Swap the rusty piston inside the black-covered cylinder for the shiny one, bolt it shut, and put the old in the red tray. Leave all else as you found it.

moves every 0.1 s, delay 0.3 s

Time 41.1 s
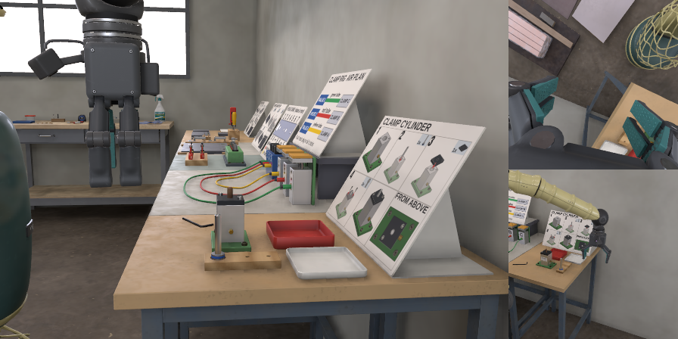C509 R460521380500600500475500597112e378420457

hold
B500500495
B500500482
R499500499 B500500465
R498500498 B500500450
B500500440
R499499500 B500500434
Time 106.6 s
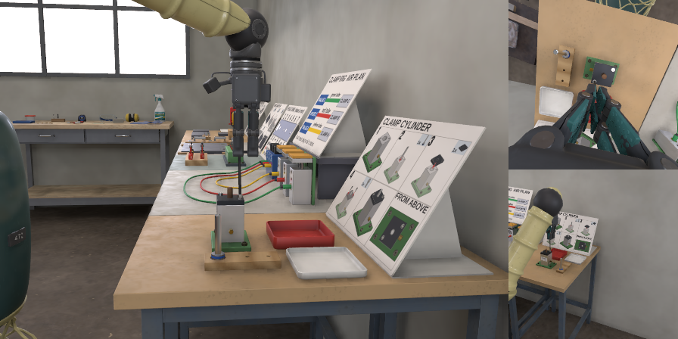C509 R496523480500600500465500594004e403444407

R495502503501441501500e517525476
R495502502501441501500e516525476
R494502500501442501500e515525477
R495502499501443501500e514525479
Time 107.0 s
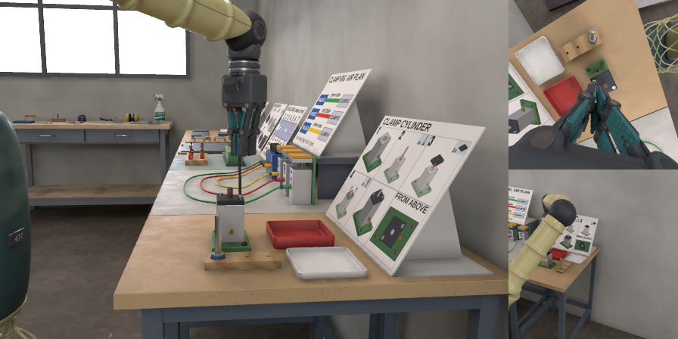C509 R495523482500600499409500542004e411454397

R495502498502444501500e513526480
R496502498501444501500e513525482
R497502497501443501500e513525484
R497502496501444502500
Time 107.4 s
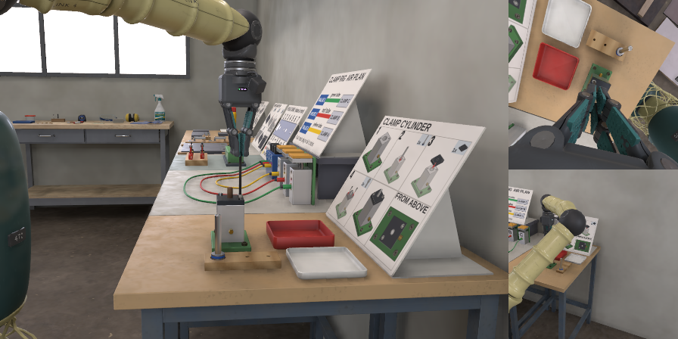C509 R492523482501600499409500459004e416464389

R498502495501445502500e512525486
R499502495501445501500e513525488
R500502496500447501500e512523490
R501502496500451501500e510520493
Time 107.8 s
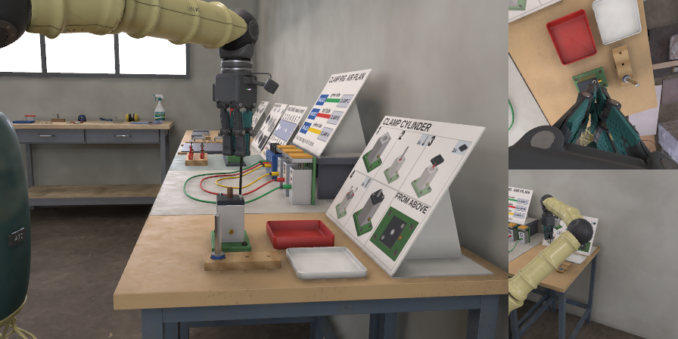C509 R491523480501600500470500405004e421474382

R501502497500459501500e508517495
R501502498500470501500
R501501499500482501500
R500498500500492501500
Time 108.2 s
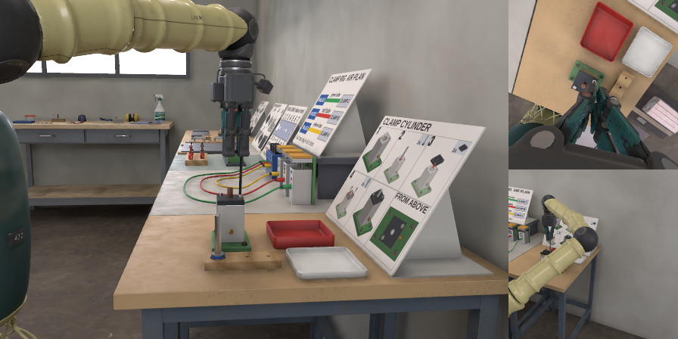C509 R491523478501600500543500410004e425483379

R500493500
R500489500
R499490500
hold
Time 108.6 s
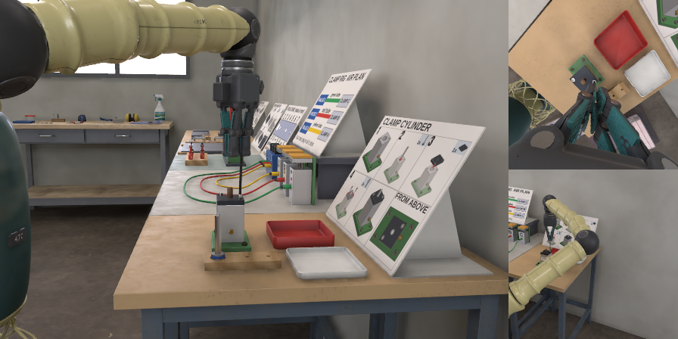C509 R492522478500600500563500422004e426484379

R500498500
hold
hold
hold
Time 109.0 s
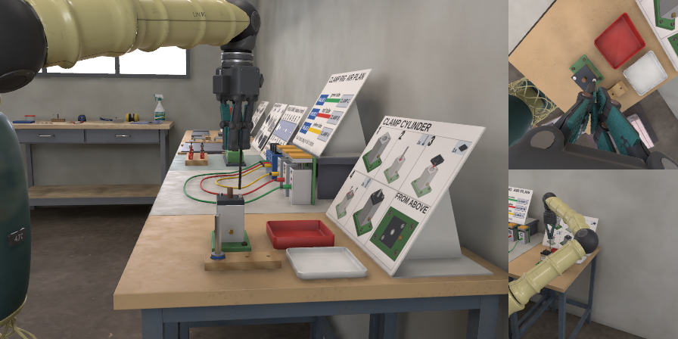C509 R491519477500600500563500422004e425482379

R498498502500505500500
R496496505500512500500e498495502
R492494508499521500500e496490504
R489494510499529500500e493485506
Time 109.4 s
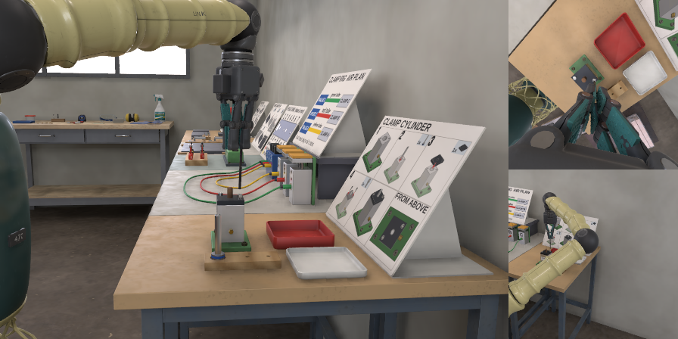C509 R491518478500600500558500419004e425482379

R488496512500535499500e491482507
R487497514500538499500e490481508
R487500514500540500500e489480509
R488503514500540500500e489480510
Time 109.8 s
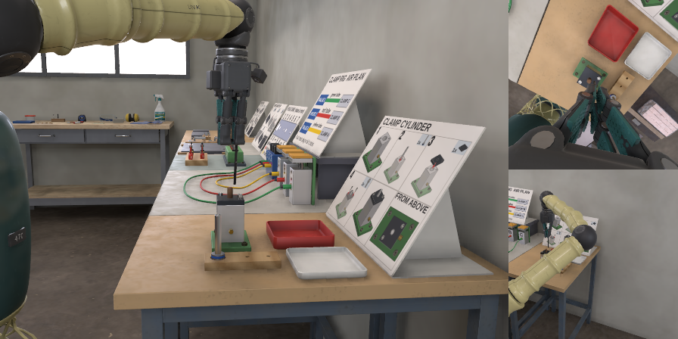C509 R487517482500600500524500403004e422476382

R489506512500537500500e490483509
R490507511500533500500e492485508
R493507508500525500500e494489506
R496504505500516500500e496493504
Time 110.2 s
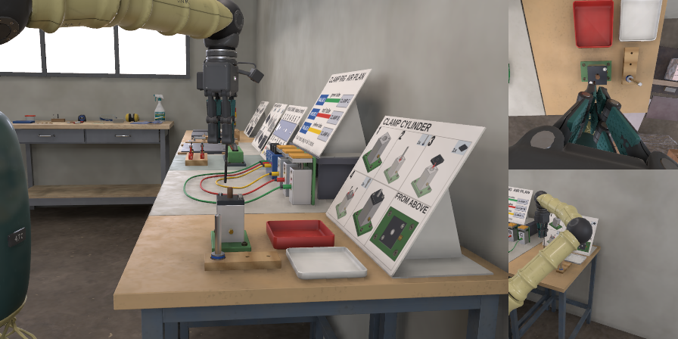C509 R481518488500600500460500408004e418468386

R498503502500507500500
hold
hold
R499499501500500500500
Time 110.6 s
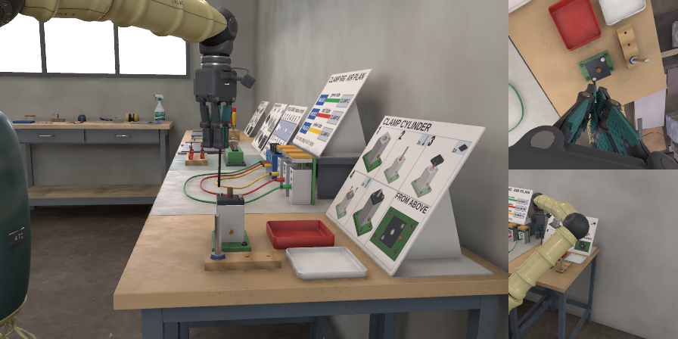C509 R480520490500600500442500418004e416464388

hold
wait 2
R502500500500510500500
R504501500500519500500
R504502500500520500500
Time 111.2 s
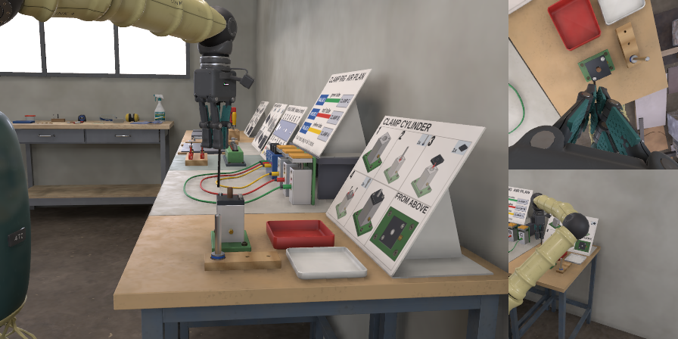C509 R480520490500600500441500419004e416464388

R502504501500517499500
R501504500500511499500e499498502
R499503500
R500504500
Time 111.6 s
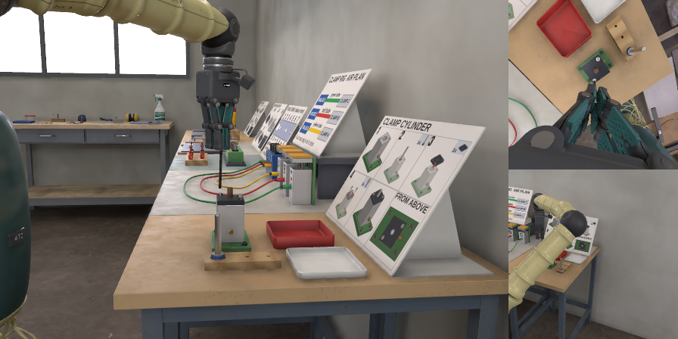C509 R481521490500600500422500437004e414461390

R500504500
R500504501
R500504501
hold
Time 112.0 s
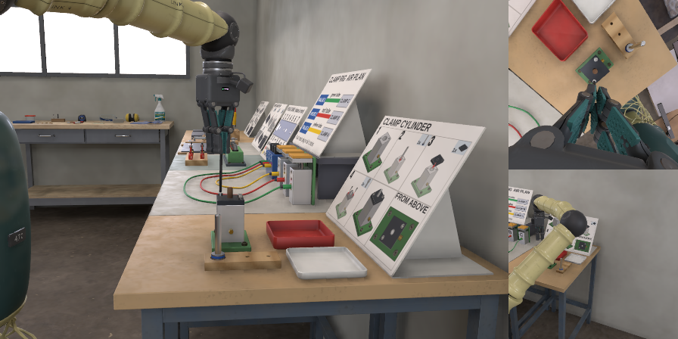C509 R481523490500600500420500440004e414461390

R500501500
hold
hold
hold
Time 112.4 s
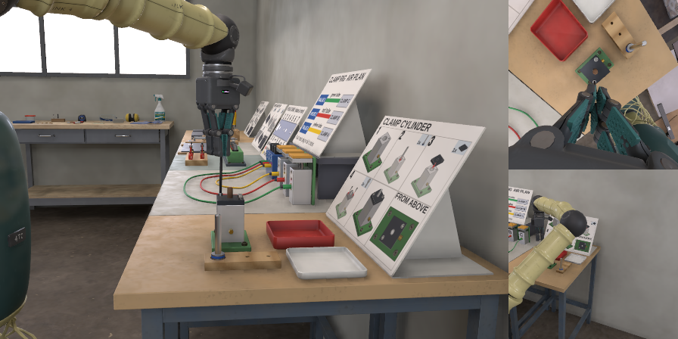C509 R481524490501600500420500440004e414461390

R499501500500491501500
R498501500500481501500
R498501499500471501500e509515492
R498501498500462501500
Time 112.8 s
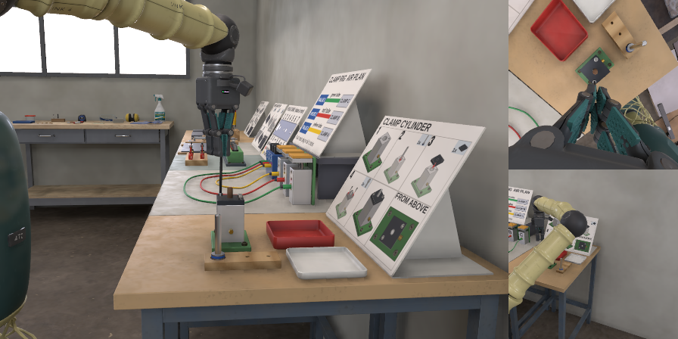C509 R481524490500600500423500436004e415462390

R498501497501456501500
R498501496501453501500e513524486
R499501496501452501500e514525487
R500501496500452501500e513523490
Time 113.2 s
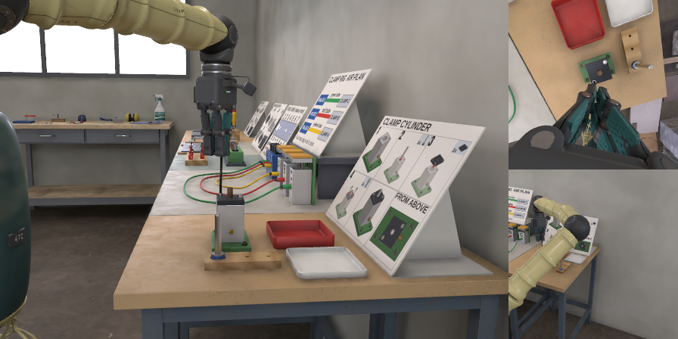C509 R480524489501600500474500403004e418468386

R501501496500456501500e512521493
R501501497500461501500e510518494
R501501498500470501500
R500501499500481500500
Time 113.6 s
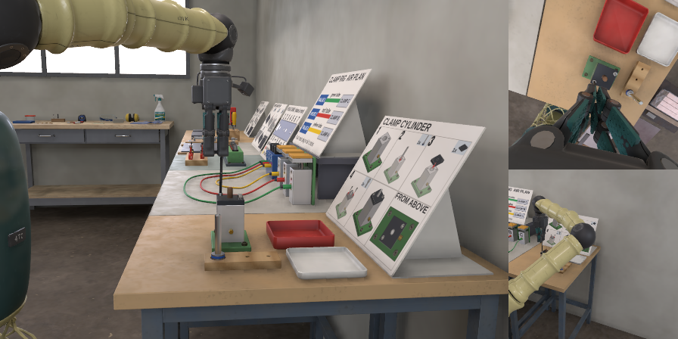C509 R480524487500600500541500409004e424478382

R499498500
R499495500500501500500
R500490500500503501500
R500488501
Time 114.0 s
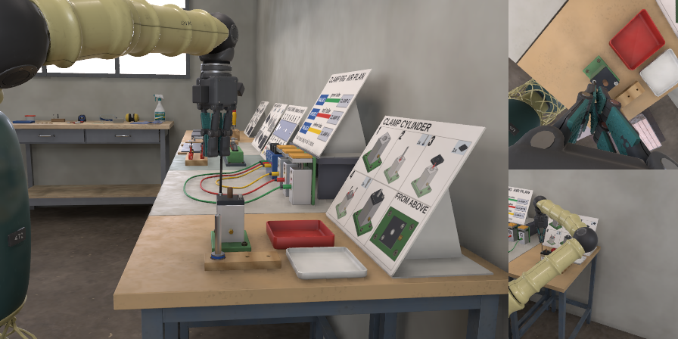C509 R481524486501600500560500420004e425481380

R500492501
hold
hold
hold
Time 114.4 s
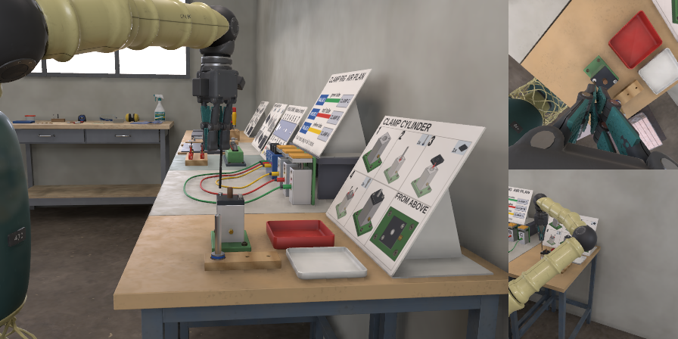C509 R481520486500600500559500419004e425479381

R500500501500511500500e499498501
R500499502499523500500
R499499504499535499500
R498499505500545499500e489481507
R499499505500551499500e488480507
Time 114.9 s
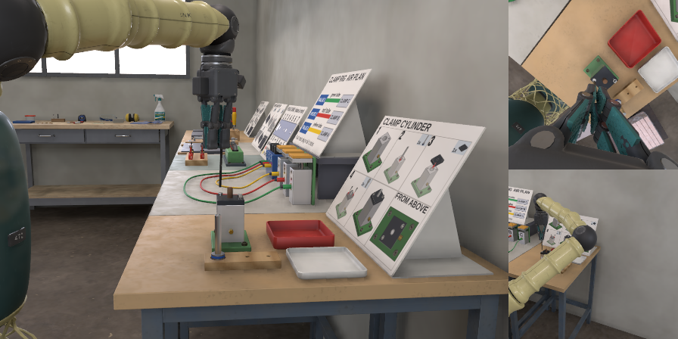C509 R481520487499600500544500410004e424478382

R501500504500555500500e487477510
R501499505500555500500e486476512
R501499505499555499500e485476514
R503499504499556499500e483475516
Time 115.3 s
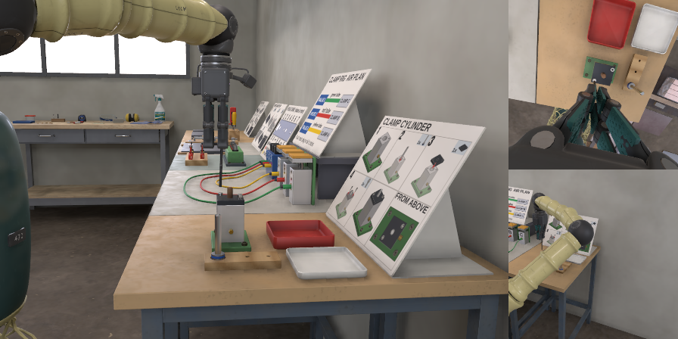C509 R481520489500600500472500404004e419468386

R504499503500557499500e483474517
R504499502500558499500e482474518
R504499501500558499500e481474520
R504500500500558500500e480475522
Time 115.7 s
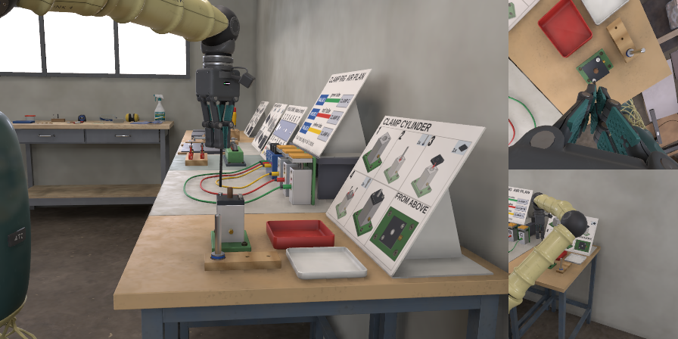C509 R482520490500600500409500457004e412458393

R504499499500558500500e480475523
R504499497499558500500e479475525
R503500497499558499500e478476527
R502500497499558499500
